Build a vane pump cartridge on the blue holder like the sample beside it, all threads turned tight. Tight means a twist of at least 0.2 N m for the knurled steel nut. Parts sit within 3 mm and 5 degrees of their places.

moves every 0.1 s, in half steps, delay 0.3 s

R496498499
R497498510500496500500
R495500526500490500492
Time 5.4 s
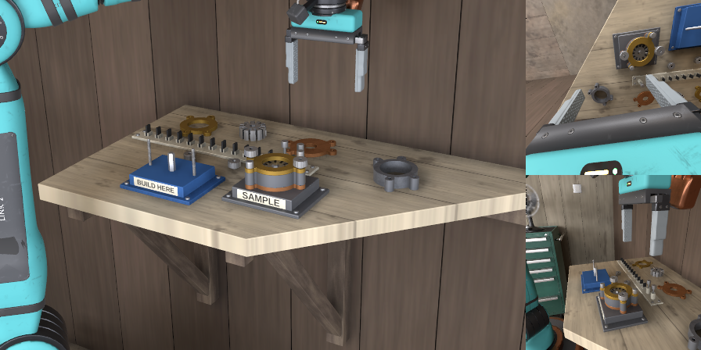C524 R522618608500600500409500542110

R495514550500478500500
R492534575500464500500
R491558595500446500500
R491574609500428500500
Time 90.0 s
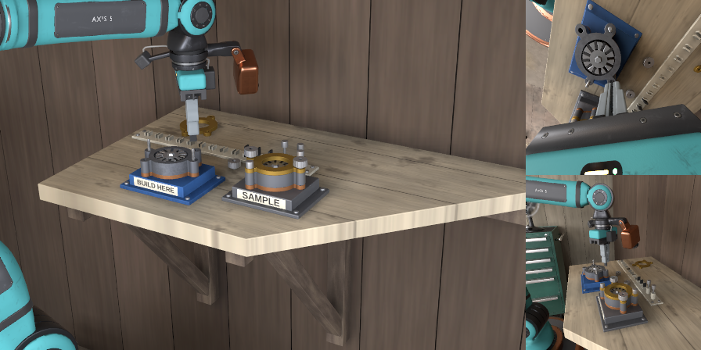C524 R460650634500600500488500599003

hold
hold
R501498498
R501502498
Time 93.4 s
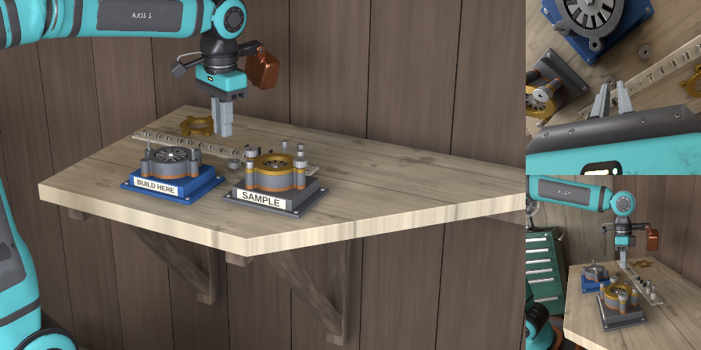C524 R477656649500600499436500577015

R507536506501488498500
R500518500
hold
hold
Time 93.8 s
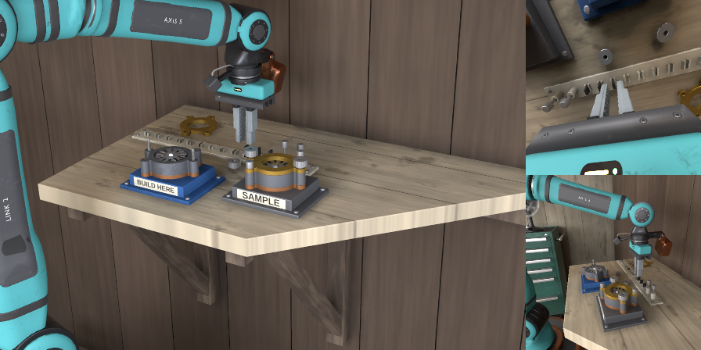C524 R486665658500600500415500552015

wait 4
R496498499
hold
hold
hold
R499496498500500500485
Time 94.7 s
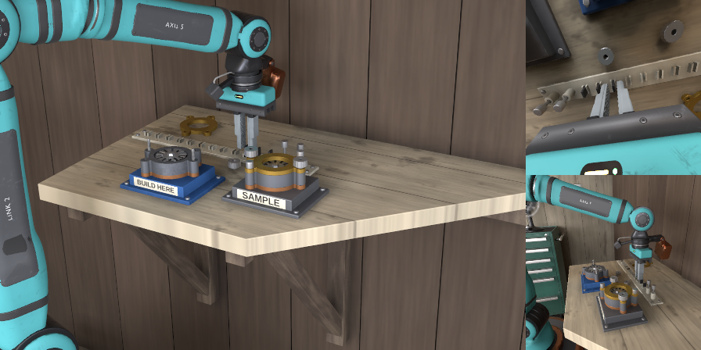C524 R486667659500600500414500551015

hold
hold
R498498499
hold
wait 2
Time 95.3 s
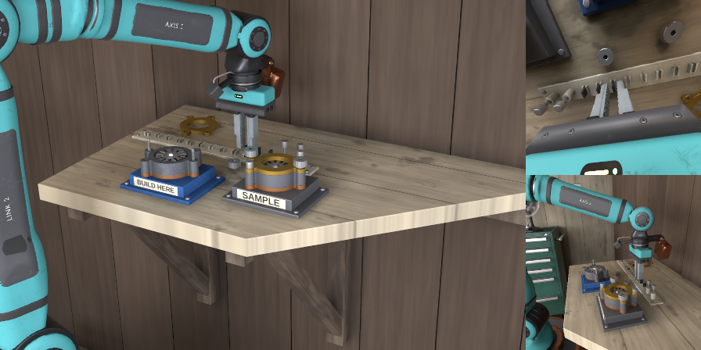C524 R486667658500600500414500551014

R498482499
R499462498
R487438488500506500500
R470420473500516500500
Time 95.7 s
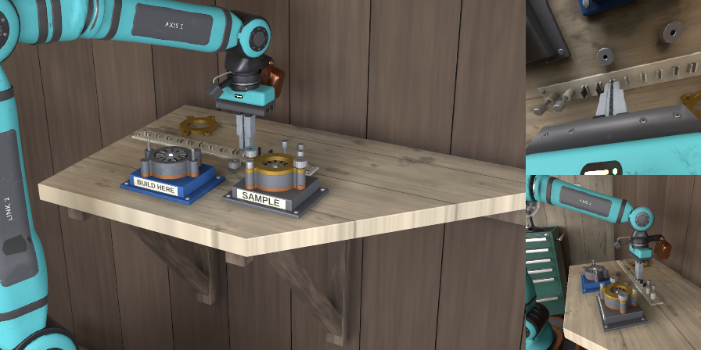C524 R486667659500600500414500551003

R443420449500530500500
R418428428500540500500
R399446413500548500500
R392460409500552500500
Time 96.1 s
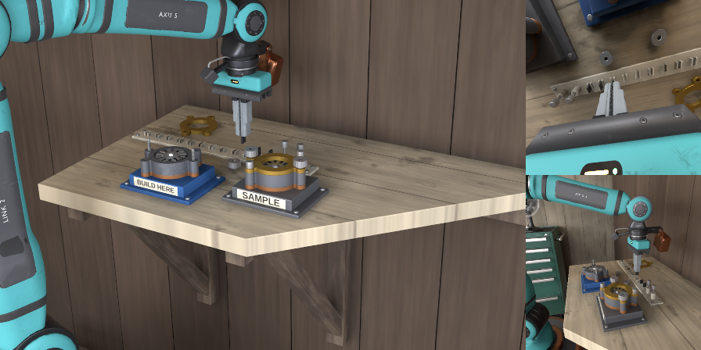C524 R483657656500600500417500555003

R399478413500548500500
R411494422500540500500
R435514443500528500500
R457526461499520502500
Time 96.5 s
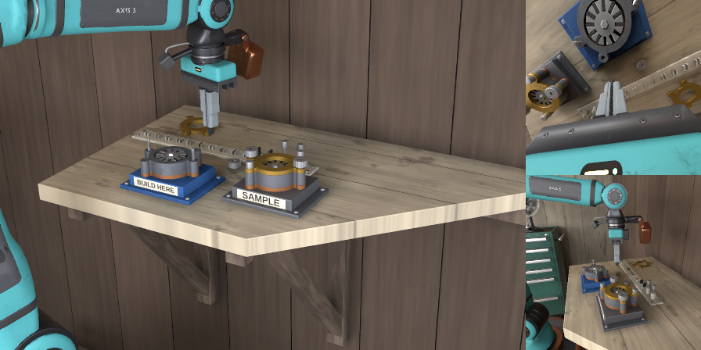C524 R467648642500600500435500576003

R479526480
hold
hold
hold
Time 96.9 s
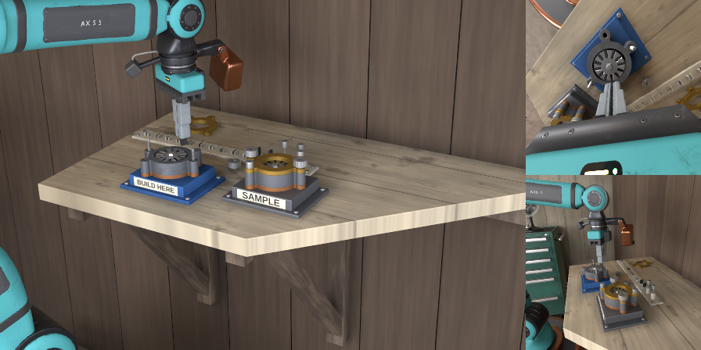C524 R456651633500600500449500586003

hold
R499500498
R499504498
R499508498
R501508498
R502506499
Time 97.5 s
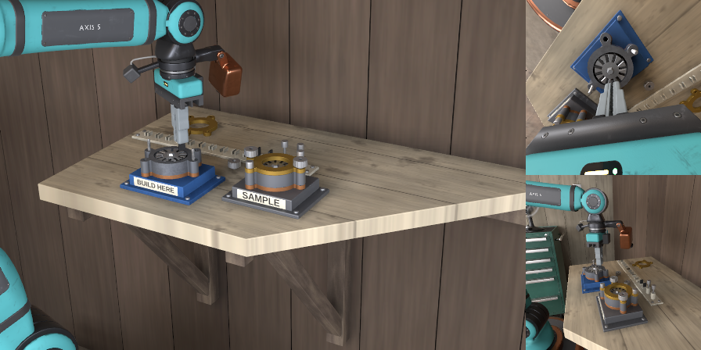C524 R456652633500600500449500586003

R502506499
R500506500
R498510499
R498510499
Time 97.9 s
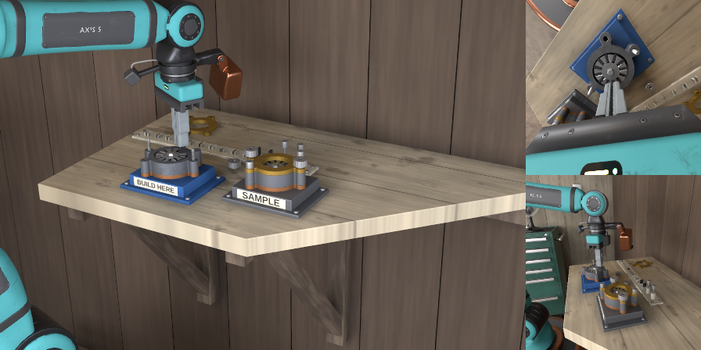C524 R456654633500600500449500586003

R499512498
R499512498
R499510498
hold
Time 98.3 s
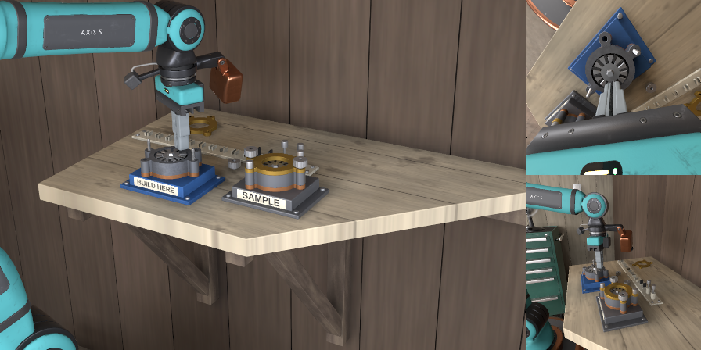C524 R456656633500600500449500586003

hold
R499498498
hold
hold
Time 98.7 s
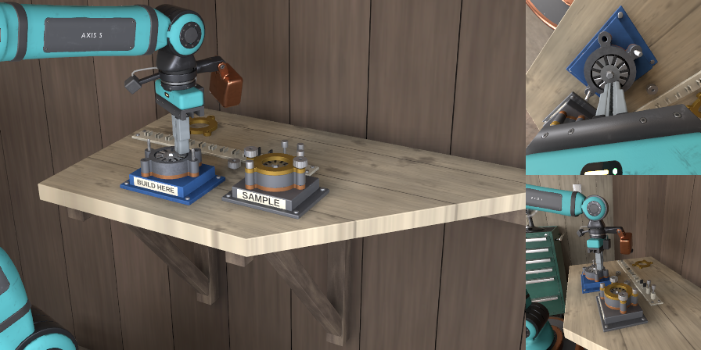C524 R456657633500600500449500586003

R499498498500500500512
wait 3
R502492501
R511478505501496498500
R527468516501490498500
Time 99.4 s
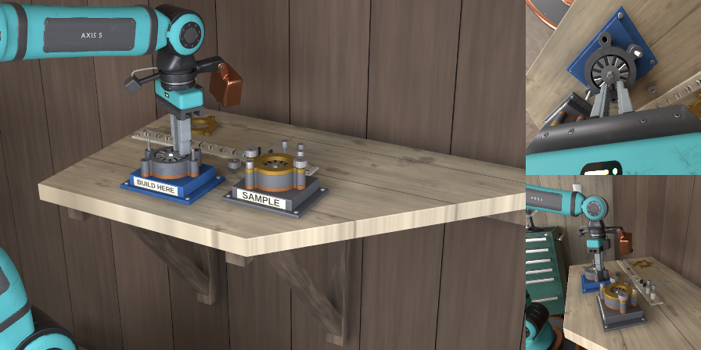C524 R456657633500600500449500586015

R555470534500480500500
R582482551500468500500
R606500568500458500500
R617514575500452500500
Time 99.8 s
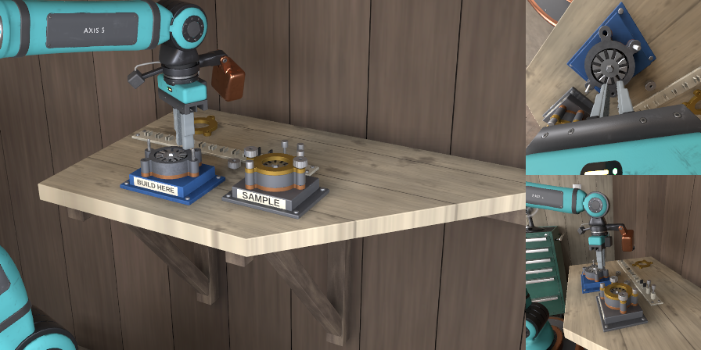C524 R458654634500600500447500585015

R618526575500450500500
R608538566500454500500
R589548555501462498500
R562554539501472498500
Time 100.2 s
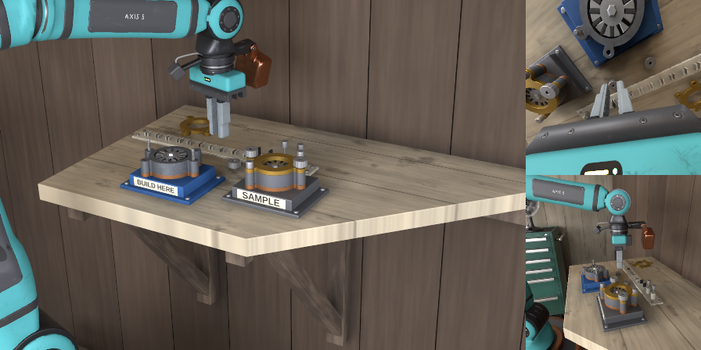C524 R476654645500600500428500569015

R536552522
R514542508502492501500
R502526501
R498510499
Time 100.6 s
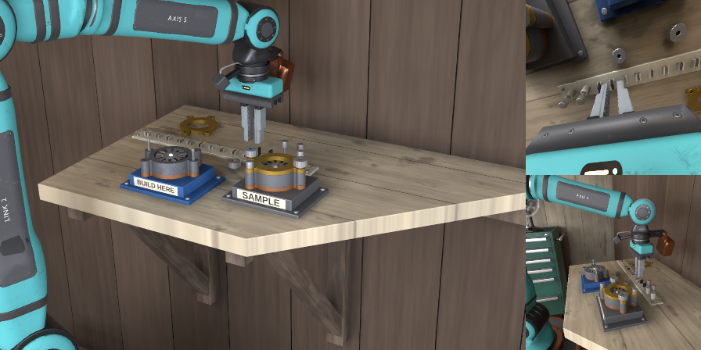C524 R491662654500600499415500552015

hold
hold
hold
R498498499501500498485
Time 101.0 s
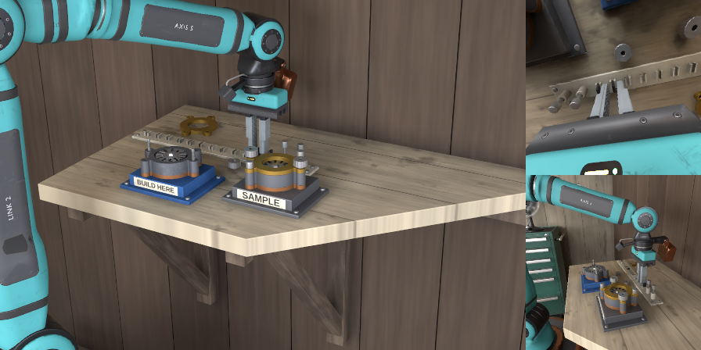C524 R492667655499600500414499551015

hold
hold
hold
R499490498
R499470498
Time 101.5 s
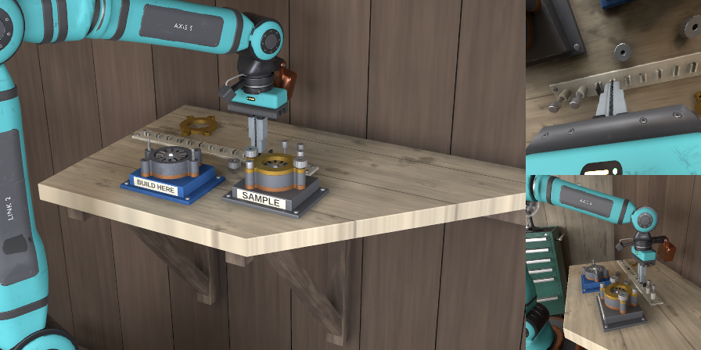C524 R492667655500600500414500551003

R491448494
R471426484
R440418467
R408422450
R382438437
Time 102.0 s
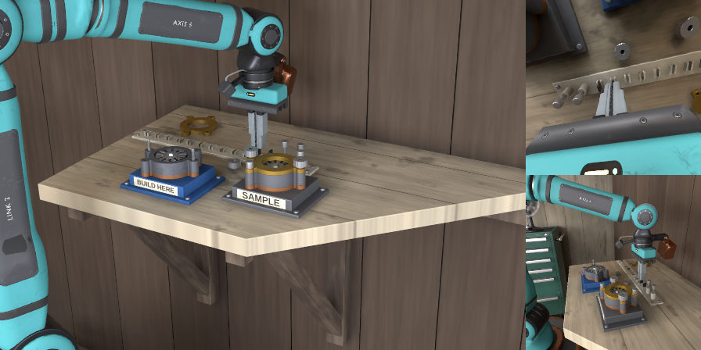C524 R492664655500600500414500551003

R370456430
R370470430
R383486435499500502500
R402502447
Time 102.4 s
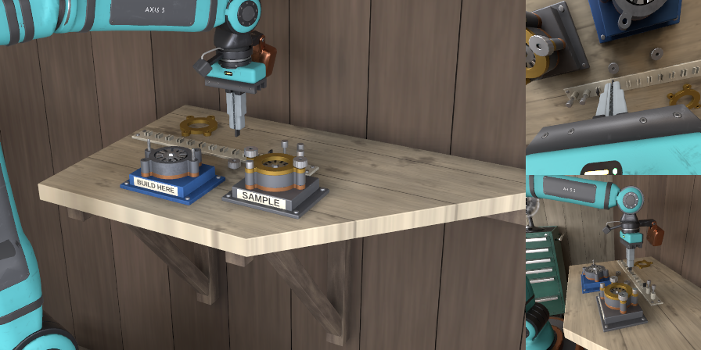C524 R479651648501600501414500551003

R432522461
R457528476
R480522488
hold
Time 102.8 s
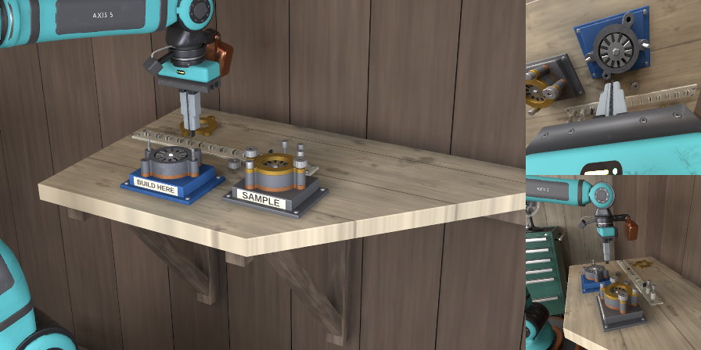C524 R459648637501600501414500550003

R499502498
hold
hold
hold
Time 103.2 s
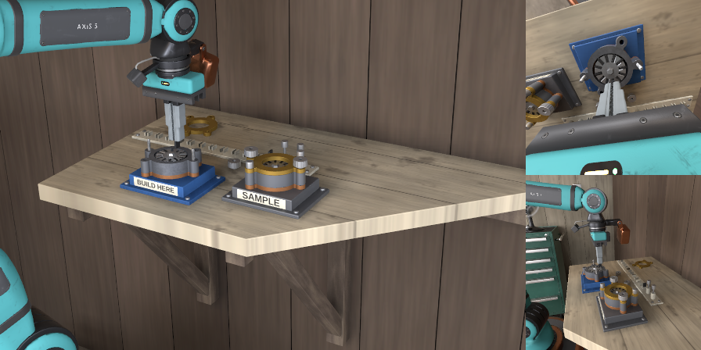C524 R454652635500600500414500550003

R499502498
R499506498
R501508498
R500506500
R501506502
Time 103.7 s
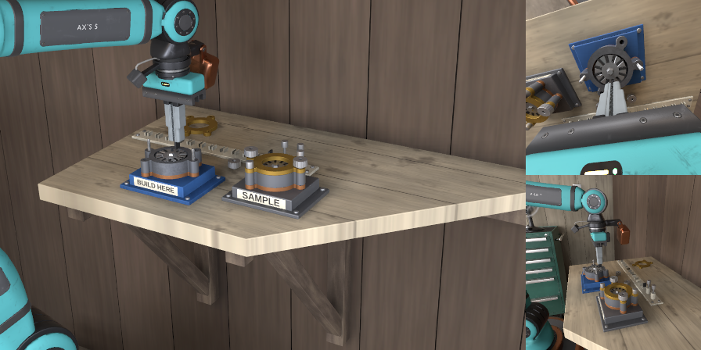C524 R454652635500600500414500550003

R500506500
R501508498
R499510498
R499512498
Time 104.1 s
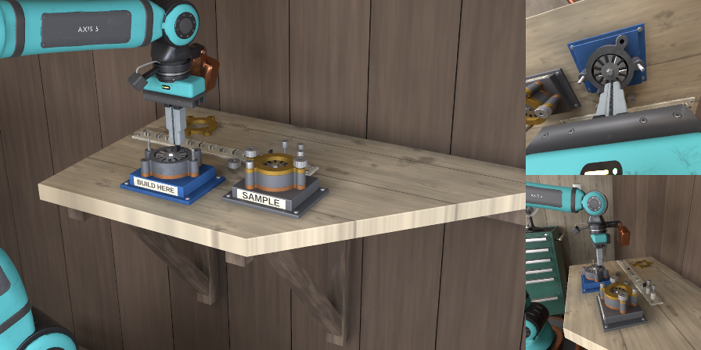C524 R454654635500600500414500550003

R499514498
R499512498
hold
hold
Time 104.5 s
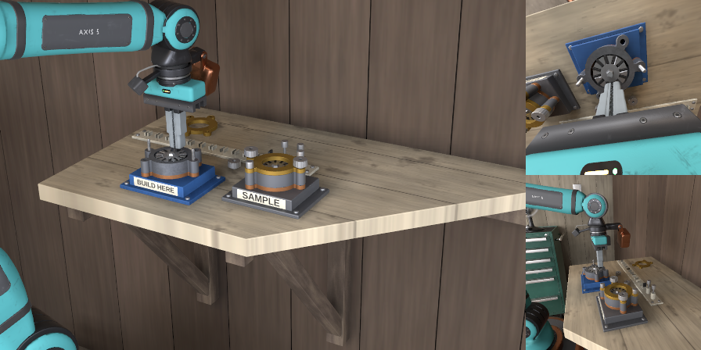C524 R454656635500600500414500550003

hold
R499498498500500500512
hold
hold
hold
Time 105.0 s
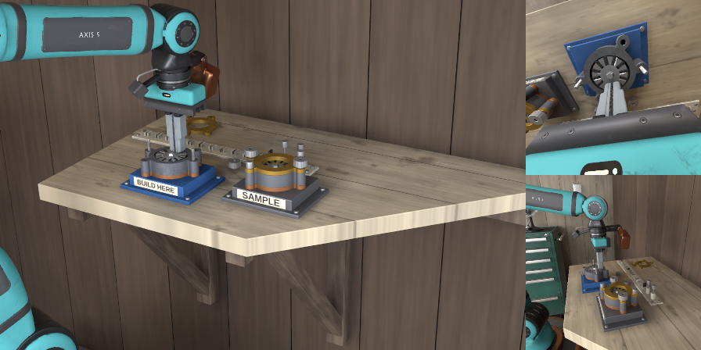C524 R454657635500600500414500550003

hold
R508486502
R521470508
R551466520
R583474531
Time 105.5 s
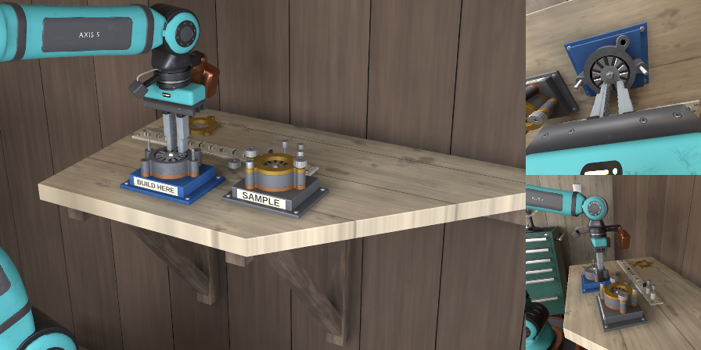C524 R454657635500600500414500550015

R615492543
R635506551
R643520555
R641530554
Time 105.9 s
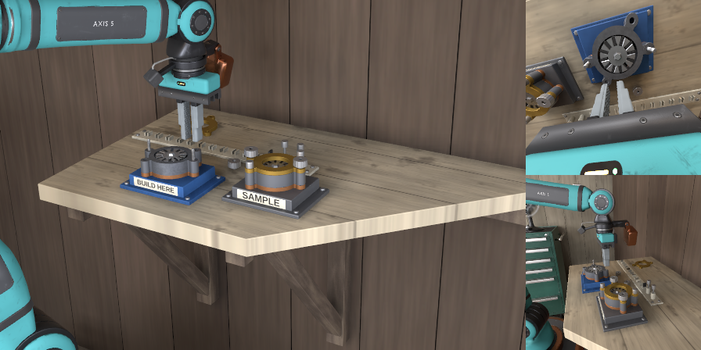C524 R463653638500600500414500550015

R622542547
R600550537
R564554523
R532552511
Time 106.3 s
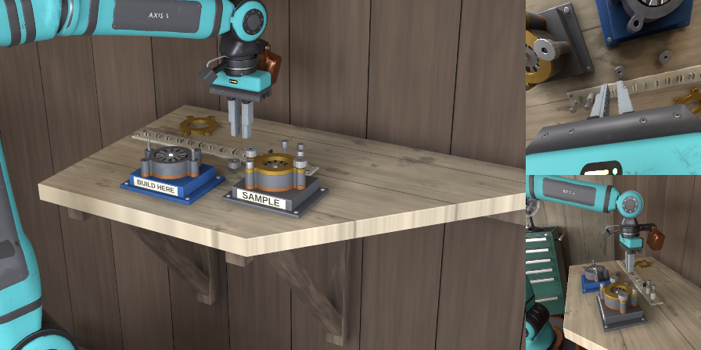C524 R487656647499600500414499551015

R510536503
R500520500
hold
hold
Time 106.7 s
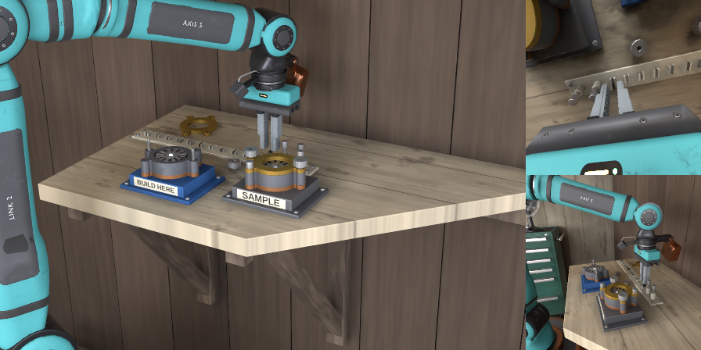C524 R498666651499600500414499551015

hold
R496496499500500500485
hold
hold
hold
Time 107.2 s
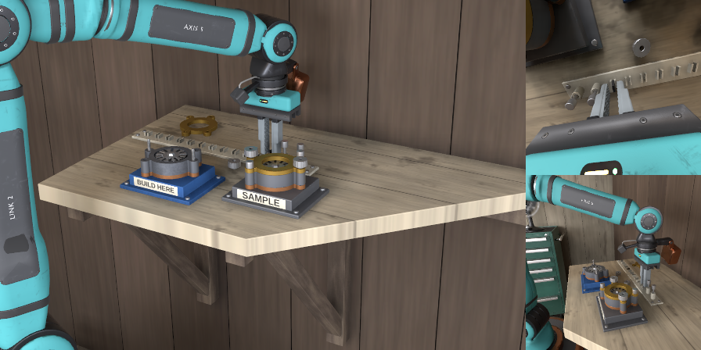C524 R498667652500600500414500550015

hold
R498482499
R498462499
R491436495500498500500
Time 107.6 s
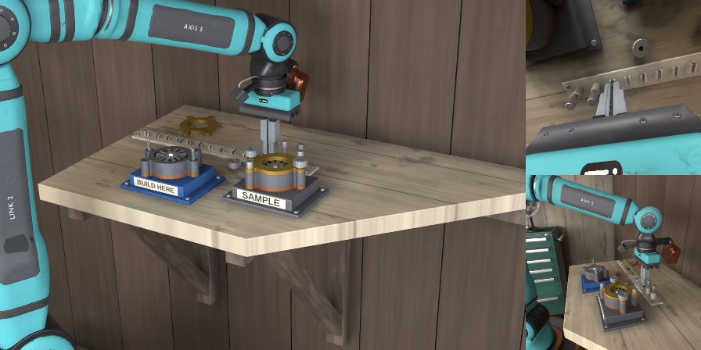C524 R498667652500600500414500551003

R479418492500494500500
R445420481500482500500
R409434469500470500500
R377454457500460500500
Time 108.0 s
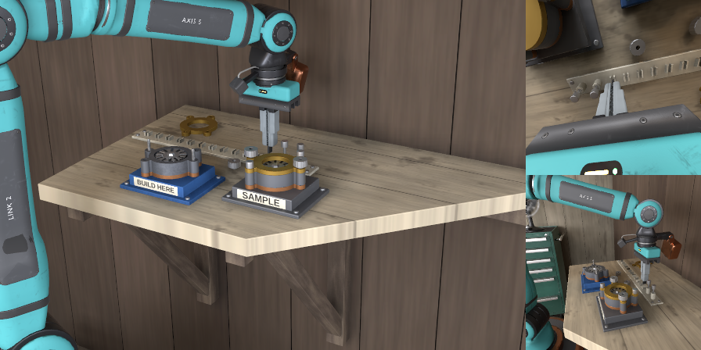C524 R497661651500600500413500550003

R364472451500454500500
R362486450500452500500
R368492452500454500500
R379498457499460502500
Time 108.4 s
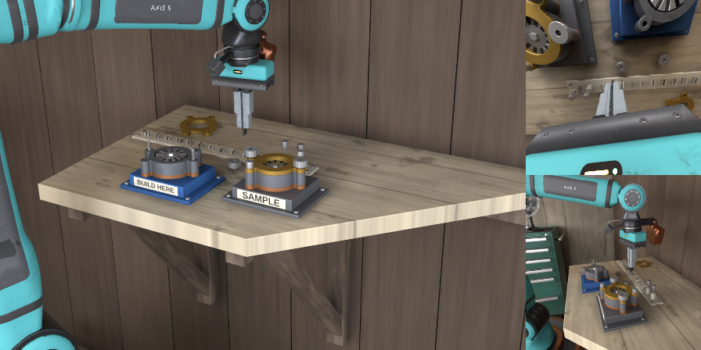C524 R482650646500600500406500534003

R394502463499468502500
R417510471499478502500
R440518478499484502500
R464516486
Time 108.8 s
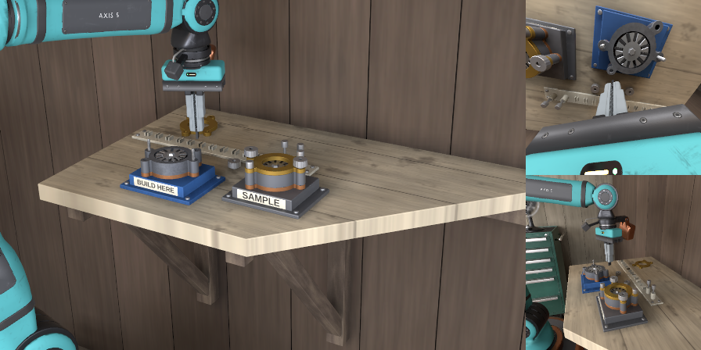C524 R461649639501600500400501509003

hold
R495502497
hold
hold
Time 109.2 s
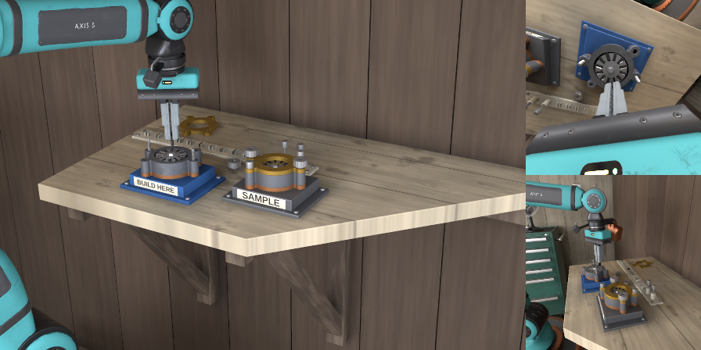C524 R451652636500600500400500500003

hold
R499500498
R501504498
R501508498
R500508500
R499506502
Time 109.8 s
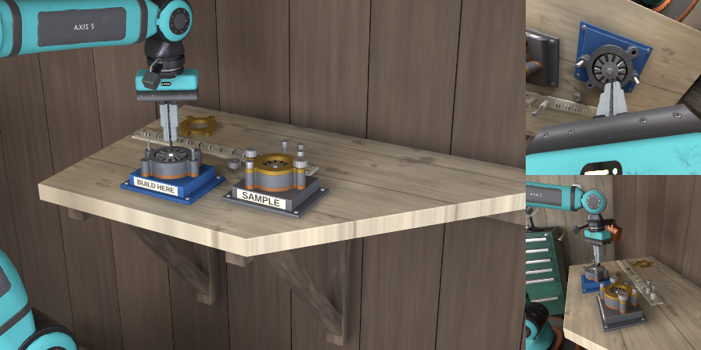C524 R451652636500600499400500500003

R499506502
R500508500
R499510498
R499512498
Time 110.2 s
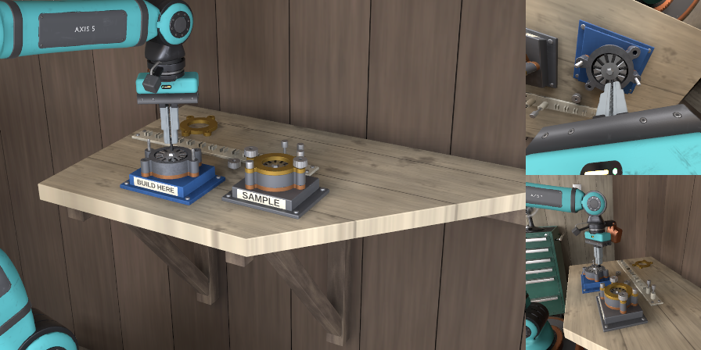C524 R451654636500600499400500500003

R499512498
R499512498
R499508498
hold
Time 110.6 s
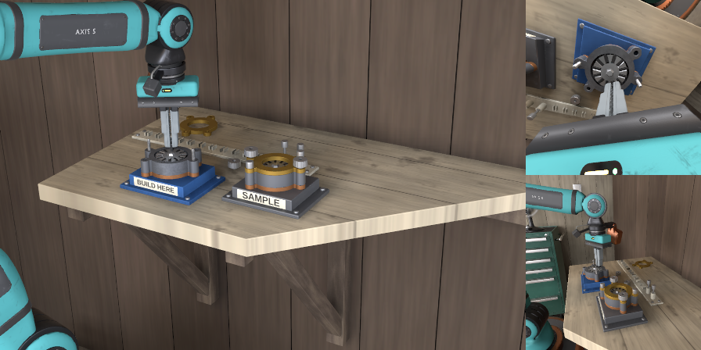C524 R451656636500600499400500500003

hold
hold
R499498498502500501512
hold
hold
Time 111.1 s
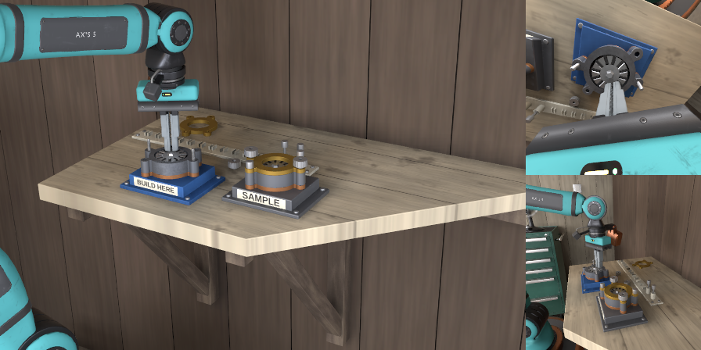C524 R451657636500600499400500500003

hold
R501492504501496498500
R501478513501490498500
R503470534500480500540
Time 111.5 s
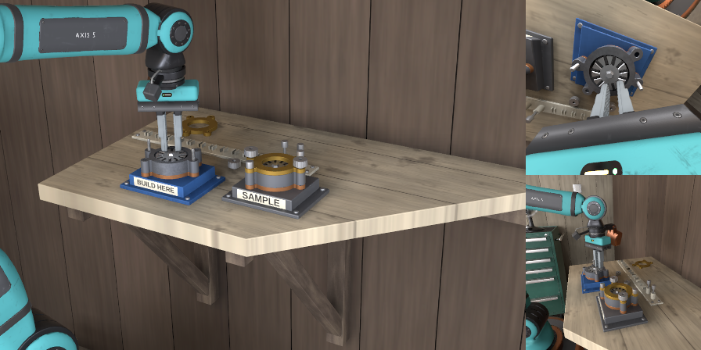C524 R451657636499600500400499500015

R506474564500466500540
R510488594500448500540
R512504615500432500540
R514516626500418500537
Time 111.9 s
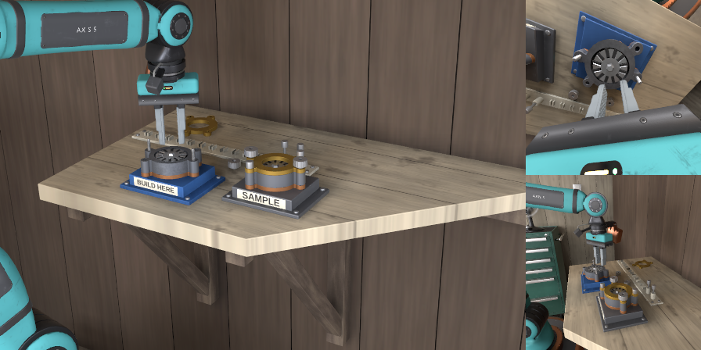C524 R451654639500600500400500493036

R511524627500412500500
R510524623500410500500
R511524621502410501500
R513526622501410502500
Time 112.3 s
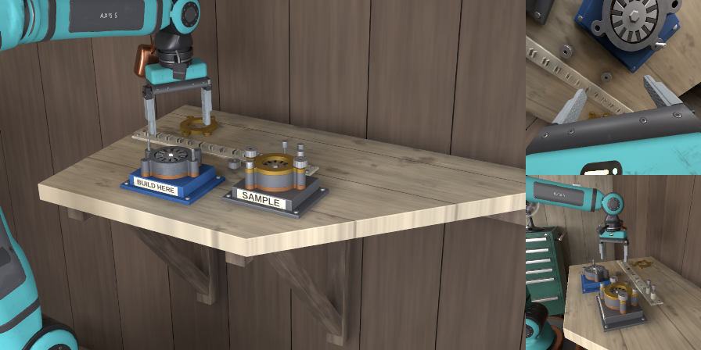C524 R454655658500600500411500454102

R514528626502410501500
R512530623500414500500
R510532617500426500500
R510534602500440500500
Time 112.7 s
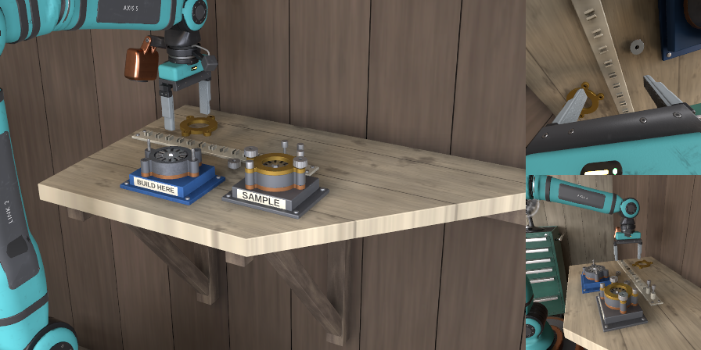C524 R456659679500600500447500415102

R507536581502456501500
R504532553502472501500
R501518527502486501500
hold
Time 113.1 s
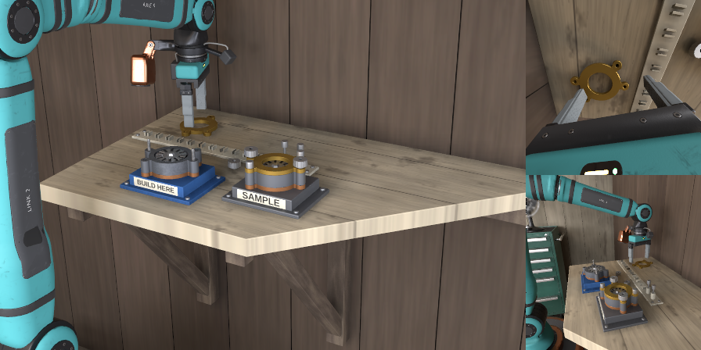C524 R458665699500600499486499401102

hold
hold
R499510498
R499520498
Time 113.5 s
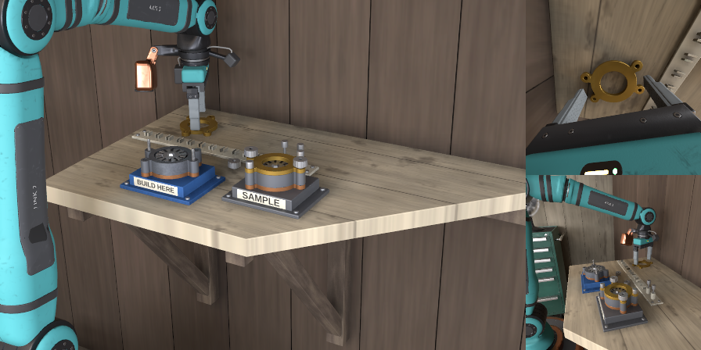C524 R459669704500600500496500400102

R499522498
R498516499
hold
R498502499
R501500498
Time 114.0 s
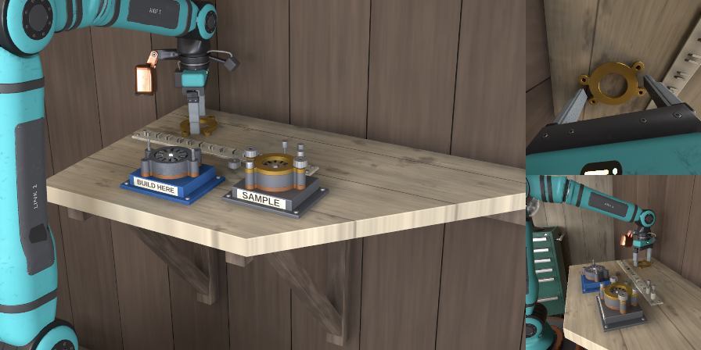C524 R459672704500600500495500400102

hold
hold
hold
R499498498500498500468
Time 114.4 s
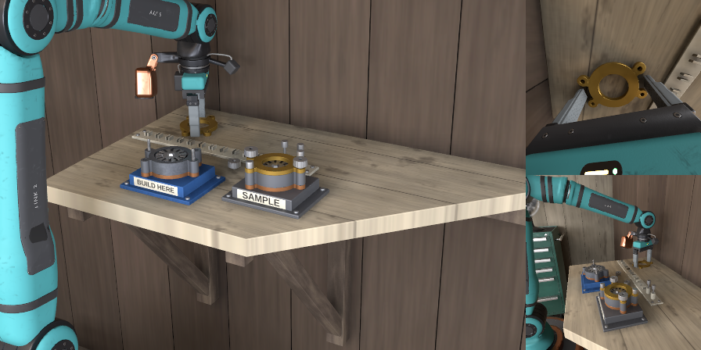C524 R459673704500600500495500400102

hold
hold
hold
hold
hold
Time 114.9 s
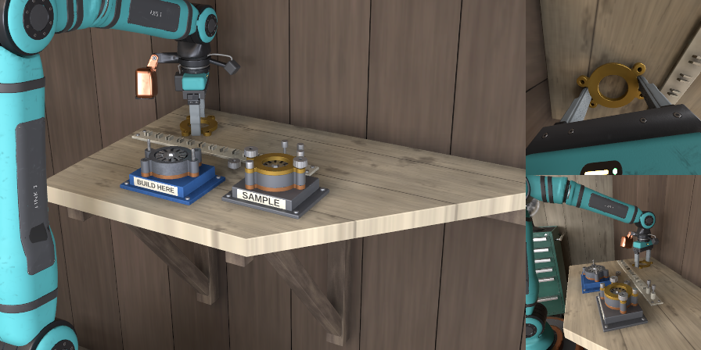C524 R459673704500600500496500400083

R499488496500504500500
R499472489500510500500
R496452470500520500500
R494436447501530498500
R491430417501544498500
R490430392500560500500
R486436374500572500500
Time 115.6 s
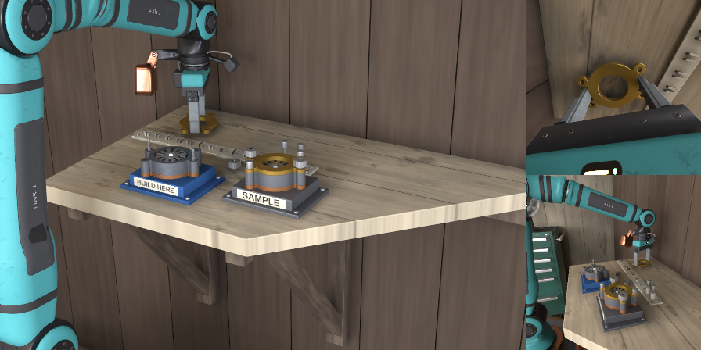C524 R459670702500600500491500400083

R486440366500582500500
R484444365500586500500
R486446366500590500500
R486448366500590500500
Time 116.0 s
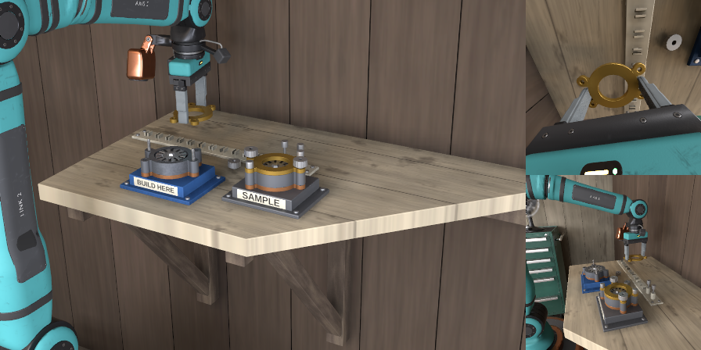C524 R457659686500600500461500408083

R487448364498590499500
R486452361498586499500
R486458361498582499500
R487476372500570500500
